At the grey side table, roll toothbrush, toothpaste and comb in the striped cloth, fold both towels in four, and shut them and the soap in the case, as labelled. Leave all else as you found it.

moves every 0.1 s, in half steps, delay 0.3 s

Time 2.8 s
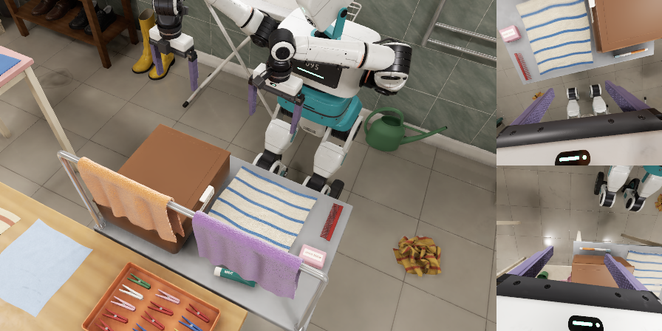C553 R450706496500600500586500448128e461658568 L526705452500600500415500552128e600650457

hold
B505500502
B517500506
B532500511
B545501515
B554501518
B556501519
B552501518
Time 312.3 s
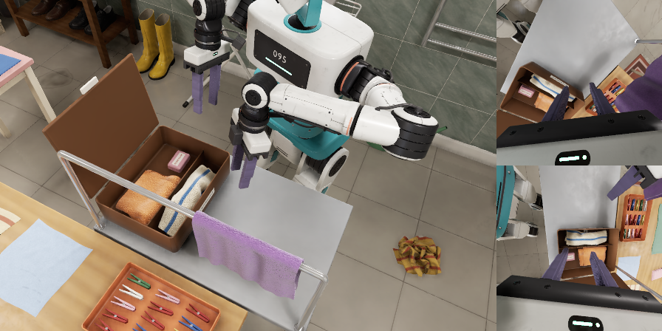C553 R477683443493597477444477421055e442615523 L502697394486598488534493406052e580628373

R497476473492496503503 L553468477489526501505
R501470469490494505500 L564460474486532501500
R500470467490494505505 L562462472487532499508
R495472469492494503500e510490495 L559462473487532499500
R498474466490494502500 L559464473486532498500
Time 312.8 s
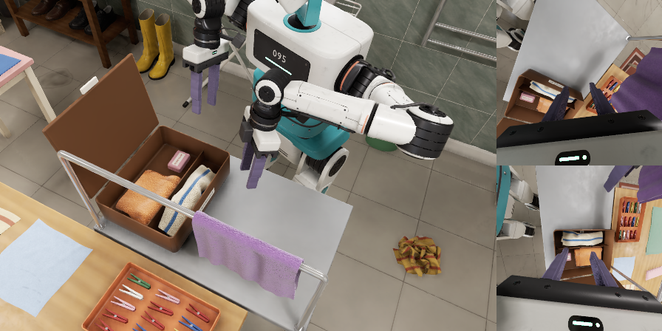C553 R477679439492596472446472420056e443614521 L511691391483597484519487403057e591628373

R513478450489494503500 L556466467484528497500
R527480430488494505500 L549466460484522497500
R532484422487494502500 L544468456484520497500
R532484422487492502500 L544468456483520498500
R534482423486492504500e530490449 L546468458483520498500
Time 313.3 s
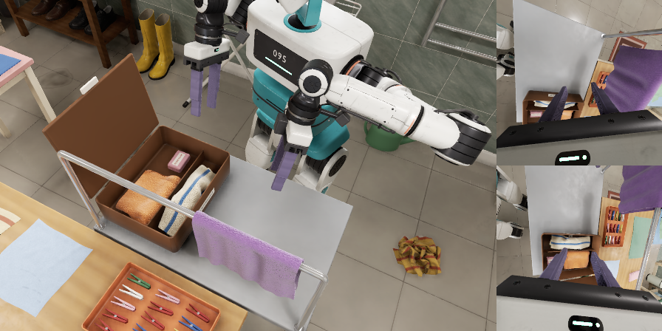C553 R479672426491592462452463421060e446611515 L526681382479595476492473404060e610633374

R534482423486492504500e533490451 L546468458483520498500
R534482423487492502500 L544468456481520497500
R532484422487494502500 L544468456481522497500
R532484422486494504500 L544466456483522498500
R531484423486494504500 L541468457483518498500
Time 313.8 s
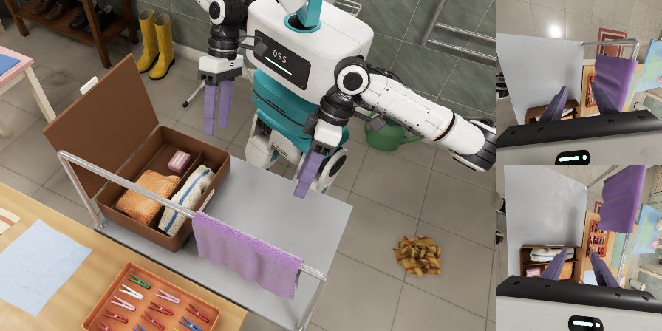C553 R489668405492587452459453422060e454609501 L538672370474590465474459413060e623641377

R514486424489496503500 L518476449486510501500
R497488425492498503500 L491484441490504502500e504502501
R486492426493500502500 L478488437490500502500e497494497
R486492426493500502500 L478488437489500503500e493494496
R489492426493500502500 L481488437489500506500e494498497
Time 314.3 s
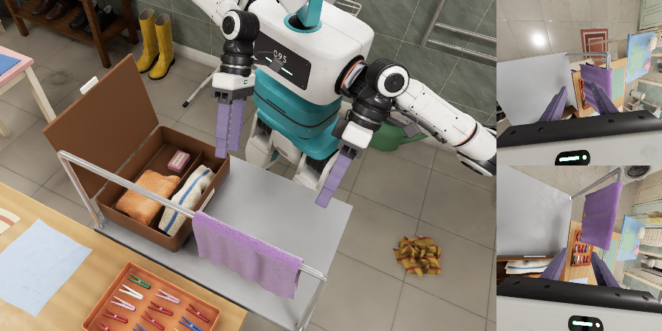C553 R494664384491582443463444425060e462611487 L545665357469585457462448423060e630647380

R489494426495500503500 L482490439490500505500
R484504437496500502500 L480502444
R479514449 L477516450
R476518452 L476520452
R479518454 L481518456
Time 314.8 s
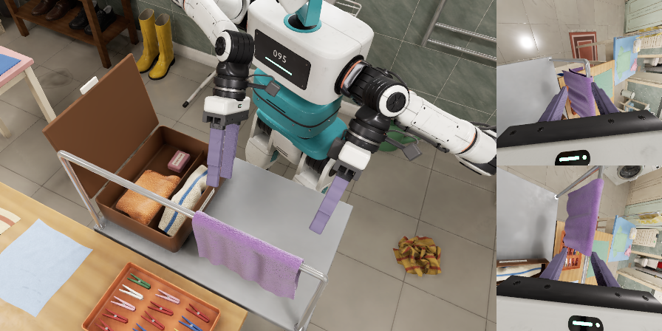C553 R490663364490580440464441428060e470618474 L539663340466580451464441428060e627646378

R487512472 L489512474499500501500
R495504490 L497504492
hold
hold
R497506495499500501495 L487506499499498501495
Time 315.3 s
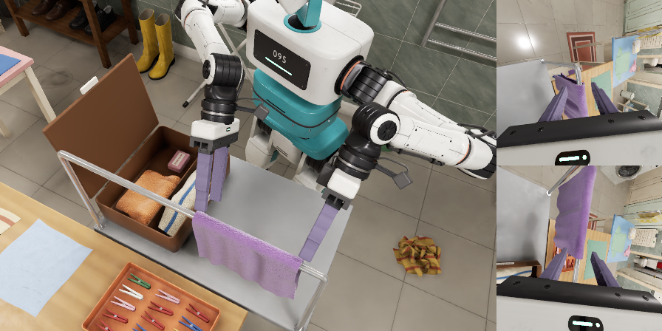C553 R486667355490579440464441428060e473625468 L535667331466580451464441428060e625646377

R494512492500500500490 L477514498500498500490
R492518491 L473516497
R492516491500500500500 L476514497
R495510493 L484508499
Re494514495
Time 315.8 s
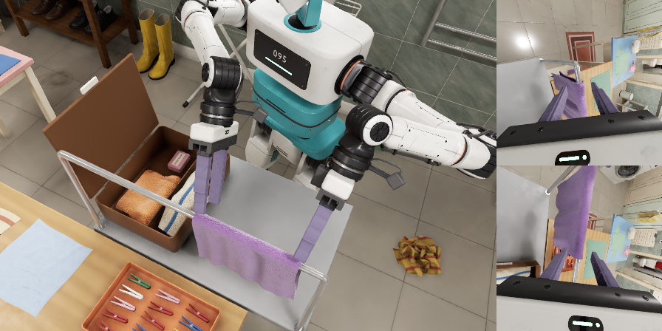C553 R485669354490579440464440428060e473626467 L531669331466580450465440428050e622645376

L500502500499502501497
R498508493e497520492 L497510495
R499518486500500500494e502528486 L492518488500500500497
R498518487 L491524484
R498508493 L489524485
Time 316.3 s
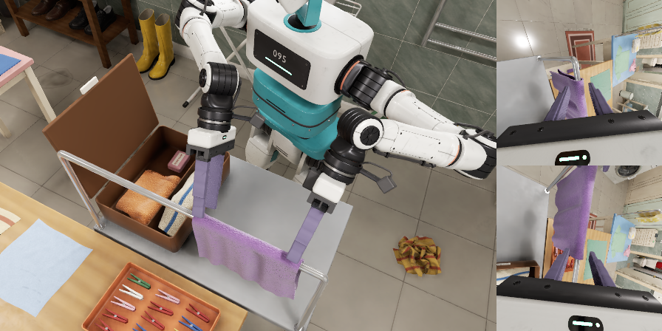C553 R484671353490579439465440428050e473630465 L529671330465579450465440428047e622645375

L492516491
hold
hold
hold
hold
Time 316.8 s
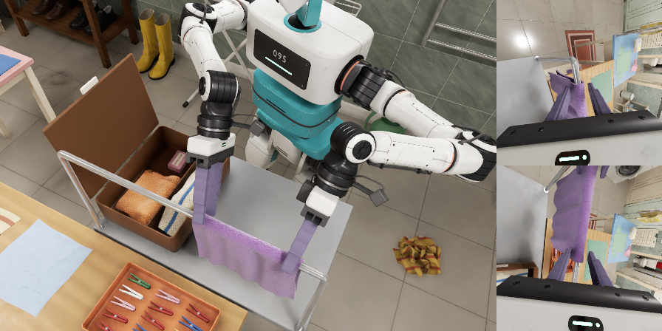C553 R484673351490579439465440428044e473633464 L527676327466580450465440428044e620645374

R500500500500500500497 L500500500500500500497
hold
hold
L500500500500500500497
R500500500500500500497
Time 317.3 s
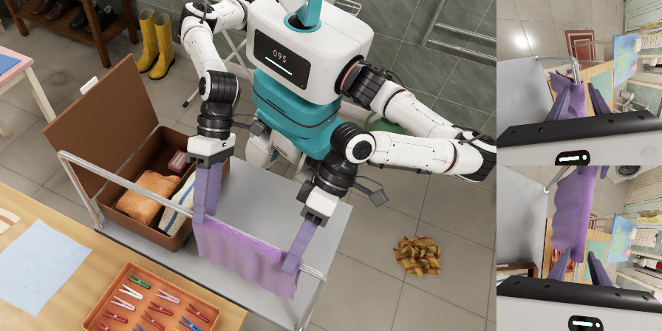C553 R484673351490579439465440428044e473633464 L527676327466580450465440428041e620645374

L500500500500500500497
R500500500500500500497
L500500500500500500497
R500500500500500500497
L500500500500500500497
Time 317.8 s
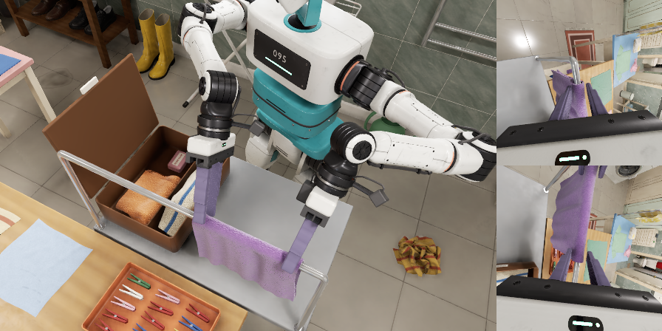C553 R484673351490579439465440428035e473633464 L527676327466580450465440428035e620645374

R500500500500500500497
L500500500500500500497
R500500500500500500497
L500498500500500500497
R500500500500500500497
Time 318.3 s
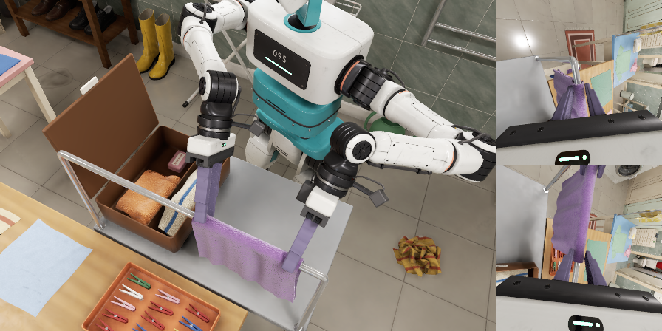C553 R484673351490579439465440428029e473633464 L527676327466580450465440428026e620645374

L500498500500500500497
R500498500500500500497
hold
R499498499
R499500499499500501497 L499498499499500501497
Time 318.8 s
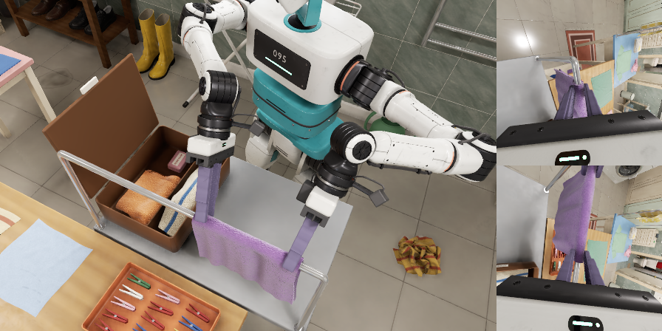C553 R484673351490579440464440428021e474633464 L527676328466580451465440428022e620645374

hold
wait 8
R499498499500500500496
R499498499500500500509
R499500499499500499519
hold
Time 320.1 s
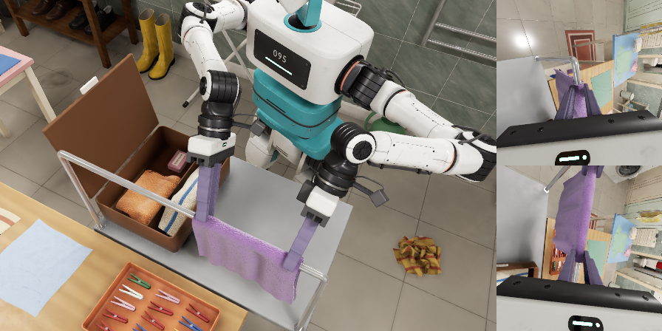C553 R484673351489579440465440428020e474633464 L527676328466580450465440428022e620645374

hold
hold
R499502499499498499500
R497504497495490490500
R497506495492488485500
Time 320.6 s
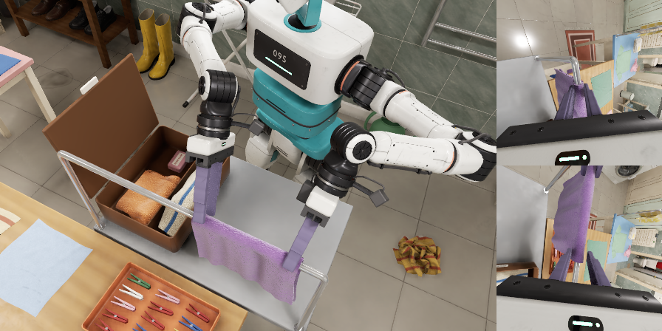C553 R484673351490579439464440428038e473633464 L527676328466580450465440428022e620645374

R495506493494492489500
R500508492
R501508493499498499500
R501508493
hold
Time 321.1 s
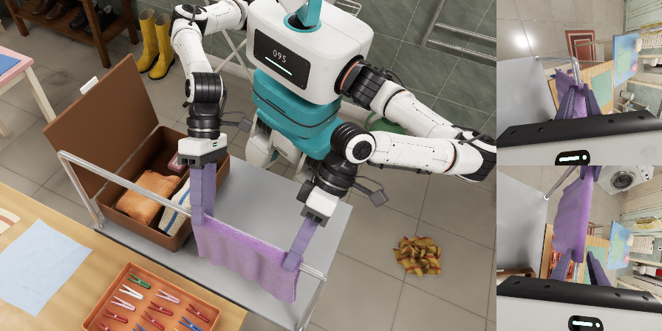C553 R483674350500577436465440428038e468636465 L527676328466580450465440428022e620645374

hold
R500500500
hold
hold
R500500500500500500497
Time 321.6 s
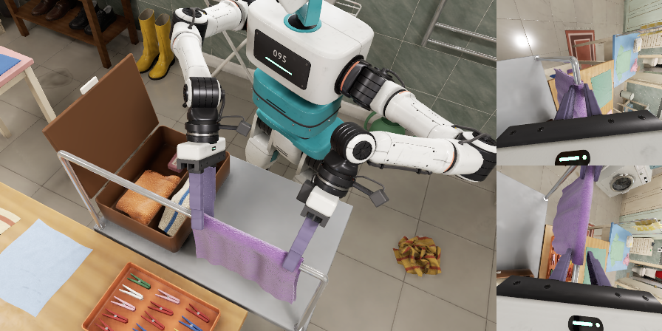C553 R483675349501576435465440429038e468637465 L527676328466580450465440428022e620645374

hold
hold
hold
R500500500500500500497
hold
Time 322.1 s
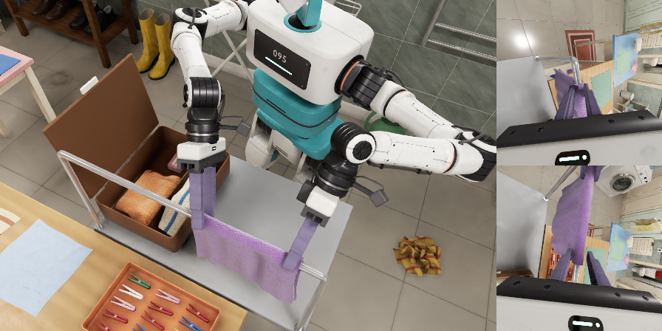C553 R483675349501576435465440429036e468637465 L527676328466580450465440428022e620645374

R500500500500500500497
hold
R500500500500500500497
hold
R499500499499500499497
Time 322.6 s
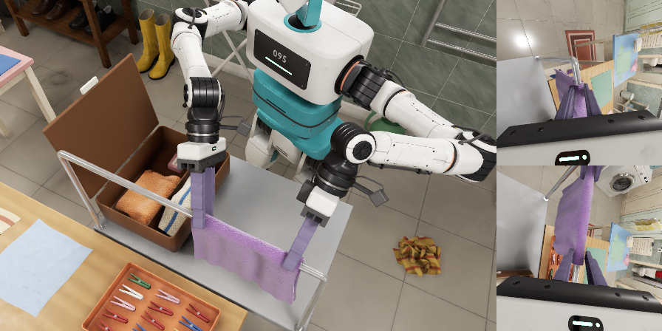C553 R483675349501576435465440429030e468637465 L527676328466580450465440428022e620645374

hold
R499498499500500500497
hold
R497498497500500500497
hold
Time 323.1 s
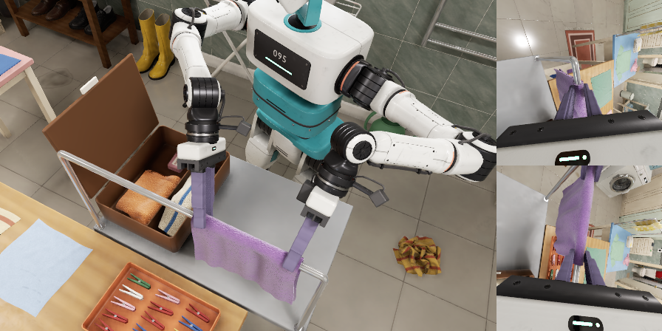C553 R483676349501576435465440428023e468637465 L527676328466580450465440428022e620645374

hold
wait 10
R499496499497502500497 L500496500500500500497
R499494501 L501494501
R499490504 L503492503
R499488504 L502490504
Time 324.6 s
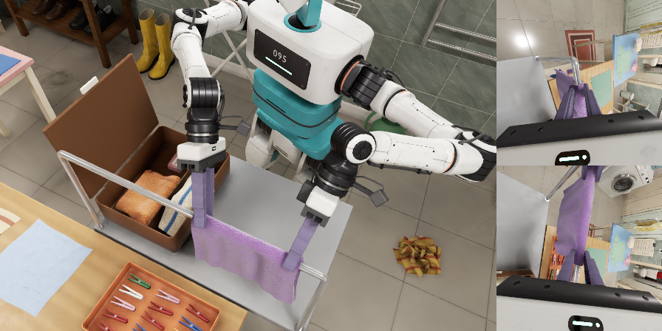C553 R483676349501577436465440428022e468637465 L527676328466580450465440428022e620645374

R500488506500500500497 L503488505497500500497
R499486507 L503486505
R500486508497500500497 L503486505
R500486508 L503488505
R500488506499500499497 L503488505
